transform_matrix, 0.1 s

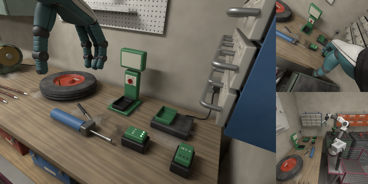R 463 -430 455, -15 -3 -99, 98 -11 -15, 81, tips 15 1 125, 21 95 126, 4 99 125, -12 98 122. Camera 278 -669 549, 79 39 -47, 48 -88 7
matrix: 0.102 0.983 -0.151 0.463 0.994 -0.107 -0.031 -0.430 -0.046 -0.147 -0.988 0.455; gripper: 0.081; thumb: 0.015 0.001 0.125; index: 0.021 0.095 0.126; middle: 0.004 0.099 0.125; ring: -0.012 0.098 0.122

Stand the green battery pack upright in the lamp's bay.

matrix: 0.148 0.962 -0.229 0.504 0.985 -0.164 -0.052 -0.429 -0.088 -0.218 -0.972 0.422; gripper: 0.085; thumb: 0.015 -0.003 0.124; index: 0.021 0.098 0.125; middle: 0.004 0.097 0.125; ring: -0.012 0.097 0.122
